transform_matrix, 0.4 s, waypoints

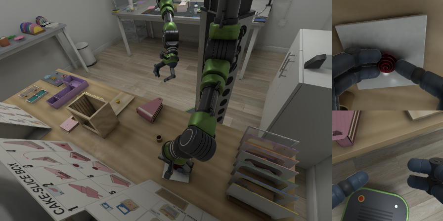R 258 -26 90, 69 12 -71, 27 -96 10, 46, tips 0 -32 130, 12 31 131, -12 31 130. L 413 426 13, 0 0 -100, 63 -77 0, 16, tips 0 17 129, 12 -16 130, -12 -16 131. Base. Camera 496 638 593, -23 -63 -74, -89 45 -10
right matrix: 0.673 0.270 0.689 0.258 0.260 -0.958 0.122 -0.026 0.693 0.097 -0.715 0.090; gripper: 0.046; thumb: 0.000 -0.032 0.130; index: 0.012 0.031 0.131; middle: -0.012 0.031 0.130
left matrix: 0.774 0.634 0.004 0.413 0.634 -0.774 0.001 0.426 0.004 0.002 -1.000 0.013; gripper: 0.016; thumb: 0.000 0.017 0.129; index: 0.012 -0.016 0.130; middle: -0.012 -0.016 0.131
base: 0.000 0.000 0.000

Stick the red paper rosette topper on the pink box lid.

right matrix: 0.673 0.270 0.689 0.258 0.260 -0.958 0.122 -0.026 0.693 0.096 -0.715 0.090
left matrix: 0.774 0.633 0.004 0.413 0.633 -0.774 -0.001 0.424 0.003 0.003 -1.000 0.047; gripper: 0.001; thumb: 0.000 0.014 0.128; index: 0.012 -0.014 0.129; middle: -0.012 -0.014 0.130
